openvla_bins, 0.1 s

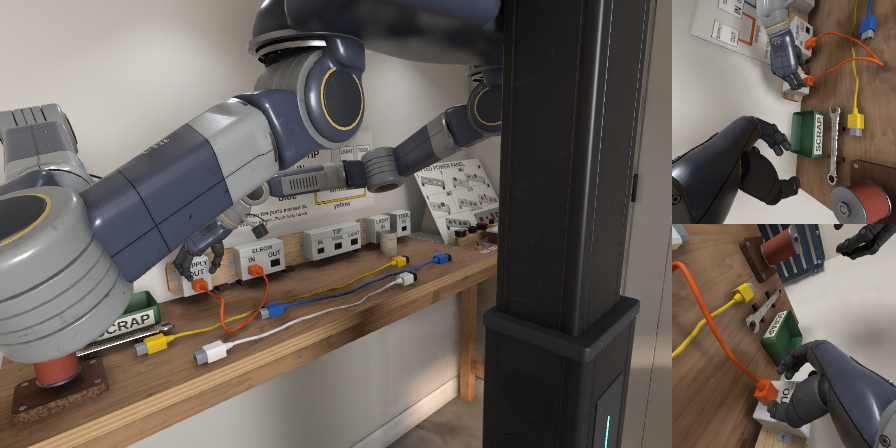R -317 111 880, -26 79 55, -80 15 -59, 38, tips 16 20 125, 23 73 126, 7 73 125, -10 40 66, -21 39 60. L -421 52 625, -41 88 26, -14 22 -97, 38, tips 16 -20 124, 23 -73 126, 7 -73 125, -10 -41 65, -21 -39 59. Base. Camera 1250, -6 -98 -21

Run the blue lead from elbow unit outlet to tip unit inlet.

138 119 123 128 132 128 114 128 127 128 128 129 128 128 129 128 128 128 128 128 128 128 131 128 130 128 126 127 115 128 129 128 128 127 128 128 126 128 128 128 128 128 128 128 128 128 128
